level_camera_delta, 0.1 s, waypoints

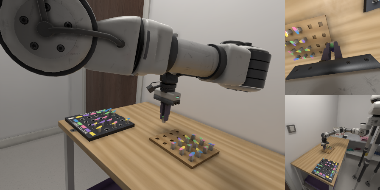R 122 299 733, 1 100 0, -65 1 76, 12. Base. Camera 382, 2 27 96, 100 -9 0

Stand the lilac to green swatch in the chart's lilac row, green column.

R320500530500502500497 B500500500
